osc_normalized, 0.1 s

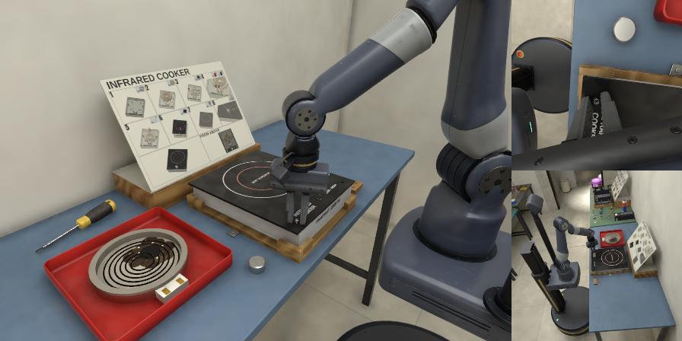R 325 236 78, -1 0 -100, 91 42 -1, 15. Base. Camera 41 719 466, 57 -69 -45, -77 -63 0

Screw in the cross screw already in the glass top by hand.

[0.006, -0.003, 0.000, 0.003, 0.003, 0.355, 0.73, 0.000, 0.000, 0.000]
